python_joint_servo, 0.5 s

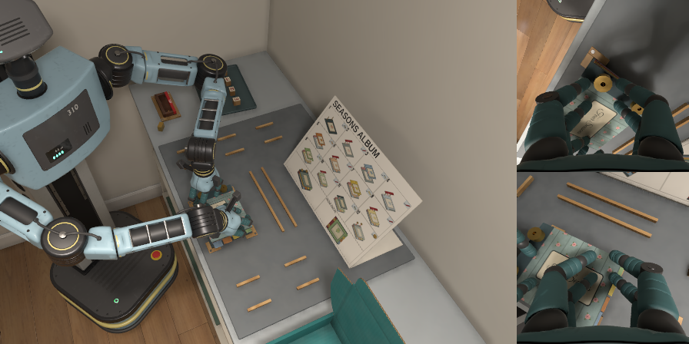R joints 74 1 -88 54 -79 50 -131, 547 157 73, 6 64 -77, 100 -9 0, 17, tips 19 -16 131, 19 17 131, -19 16 131, -19 -16 131. L joints 67 51 -78 115 -106 90 157, 416 173 65, 0 0 -100, -8 100 0, 33, tips 19 25 131, 19 -25 131, -19 -24 131, -19 24 131. Torso joints 673. Base. Camera 903 -374 1132, -30 53 -79, 84 54 4
right.servo_j([1.298, 0.013, -1.529, 0.948, -1.376, 0.867, -2.292])
right.gripper.move(0.017)
right.move_thumb(0.019, -0.016, 0.131)
right.move_index(0.019, 0.017, 0.131)
right.move_middle(-0.019, 0.016, 0.131)
right.move_ring(-0.019, -0.016, 0.131)
left.servo_j([1.161, 0.887, -1.355, 2.011, -1.847, 1.579, 2.741])
left.gripper.move(0.033)
left.move_thumb(0.019, 0.025, 0.131)
left.move_index(0.019, -0.025, 0.131)
left.move_middle(-0.019, -0.024, 0.131)
left.move_ring(-0.019, 0.024, 0.131)
torso.move(0.673)
base.move(0.000, 0.000, 0.000)

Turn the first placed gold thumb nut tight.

right.servo_j([1.288, 0.007, -1.531, 0.936, -1.377, 0.861, -2.302])
right.move_thumb(0.019, -0.016, 0.130)
right.move_index(0.019, 0.016, 0.132)
right.move_middle(-0.019, 0.018, 0.132)
right.move_ring(-0.019, -0.020, 0.133)
left.servo_j([1.152, 0.894, -1.344, 2.012, -1.849, 1.582, 2.856])
left.gripper.move(0.027)
left.move_thumb(0.019, 0.020, 0.131)
left.move_index(0.019, -0.019, 0.131)
left.move_middle(-0.019, -0.020, 0.131)
left.move_ring(-0.019, 0.019, 0.131)
